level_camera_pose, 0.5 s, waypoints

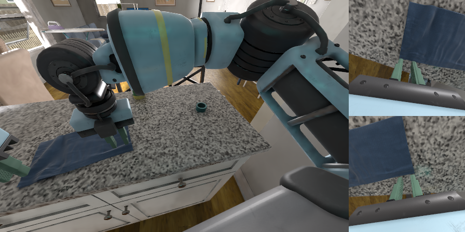R -155 279 189, -1 100 0, 92 1 38, 21. L -370 279 103, 0 100 1, 93 0 37, 22. Camera 1252, 0 69 73, 100 0 0
R461570297499600500592501538021 L408570276500600501593500537022

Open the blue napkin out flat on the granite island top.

R462574298 L407574275500600501593500538022
